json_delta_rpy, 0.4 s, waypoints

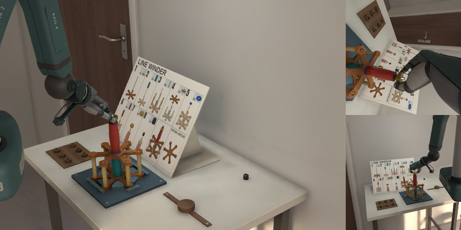R 405 318 975, 70 -2 -71, 4 100 1, 14, tips 15 25 125, 15 66 126, 6 43 74. Camera 184 -971 1538, 28 87 -40, 95 -31 -3

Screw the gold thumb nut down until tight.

{"arm": {"position": {"x": 4.6, "y": 0.4, "z": 3.1}, "rotation": {"roll": 1.9, "pitch": 37.9, "yaw": -36.9}, "grip": 0.00, "thumb": {"thumb_x": 1.4, "thumb_y": 14.0, "thumb_z": -3.0}, "index": {"index_x": 1.4, "index_y": -9.1, "index_z": -3.2}, "middle": {"middle_x": 0.0, "middle_y": 0.1, "middle_z": -4.7}}}
